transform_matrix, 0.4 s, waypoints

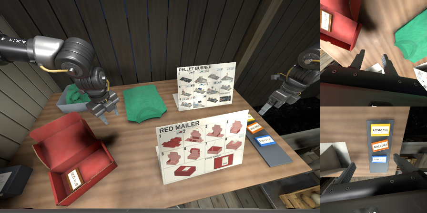R 526 -555 213, -1 0 -100, 39 -92 0, 110. L 460 223 231, 1 0 -100, 82 -57 1, 50. Base. Head 0 48. Camera 130 -1 665, 67 0 -74, 0 -100 0
right matrix: 0.920 0.392 -0.007 0.526 0.392 -0.920 0.002 -0.555 -0.006 -0.005 -1.000 0.213; gripper: 0.110
left matrix: 0.571 0.821 0.007 0.460 0.821 -0.571 -0.003 0.223 0.001 0.007 -1.000 0.231; gripper: 0.050
base: 0.000 0.000 0.000
head: 0.000 0.831

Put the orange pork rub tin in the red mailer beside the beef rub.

right matrix: 0.917 0.400 0.003 0.536 0.400 -0.917 0.003 -0.589 0.003 -0.001 -1.000 0.096
left matrix: 0.571 0.821 0.007 0.459 0.821 -0.571 -0.004 0.223 0.001 0.008 -1.000 0.231
base: 0.000 0.000 -0.001
